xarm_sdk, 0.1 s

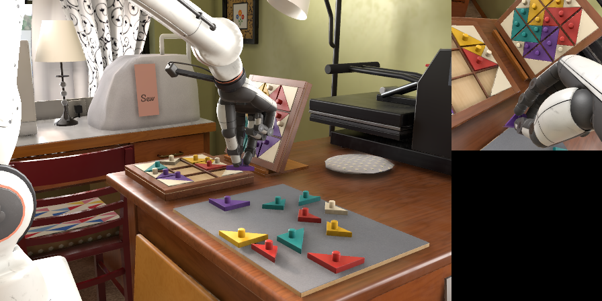R 584 253 93, 2 0 -100, 81 59 1, 1, tips 22 56 176, 34 78 177, 9 79 178, -15 61 80, -31 60 72. Camera 89 -664 371, 44 87 -24, 89 -45 0
arm.set_servo_cartesian([583.8, 252.8, 93.1, 179.4, 0.8, 125.9])
arm.set_gripper_position(8)
arm.move_thumb(22.2, 55.6, 175.9)
arm.move_index(33.7, 77.6, 177.1)
arm.move_middle(8.5, 78.8, 177.5)
arm.move_ring(-14.6, 60.9, 79.6)
arm.move_little(-31.4, 59.7, 72.1)

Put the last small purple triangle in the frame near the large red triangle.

arm.set_servo_cartesian([564.3, 307.9, 91.2, 178.9, -0.5, 136.4])
arm.set_gripper_position(0)
arm.move_thumb(21.2, 62.9, 173.5)
arm.move_index(33.1, 75.4, 176.2)
arm.move_middle(8.3, 73.2, 175.0)
arm.move_ring(-14.9, 61.3, 79.4)
arm.move_little(-30.8, 59.6, 72.0)
